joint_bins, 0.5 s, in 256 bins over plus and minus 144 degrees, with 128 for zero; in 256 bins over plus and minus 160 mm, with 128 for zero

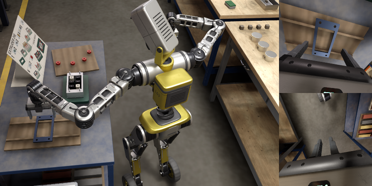R joints 107 62 -94 122 -78 95 72, 361 -239 183, 0 0 -100, 21 98 0, 24. L joints 100 121 -91 92 85 -98 -48, 153 644 121, 0 0 -100, -33 -95 0, 110. Torso joints 413. Base. Camera -938 707 1320, 61 -36 -71, -45 -89 6

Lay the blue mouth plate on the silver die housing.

128 128 128 128 128 128 128 55 128 128 126 127 128 130 126 255 128 128 128 128
